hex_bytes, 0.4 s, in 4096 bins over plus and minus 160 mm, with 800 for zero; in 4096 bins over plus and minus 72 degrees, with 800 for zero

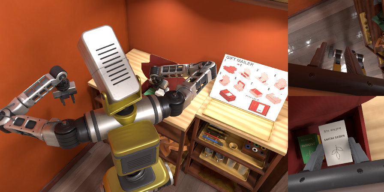R 100 924 1065, 24 91 33, 81 0 -58, 54. L -413 802 838, -5 99 13, 93 0 36, 40. Base. Camera 1036, -1 67 74, 100 2 0

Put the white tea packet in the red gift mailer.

7328159E3800800800905800800800800800800A3F800800800
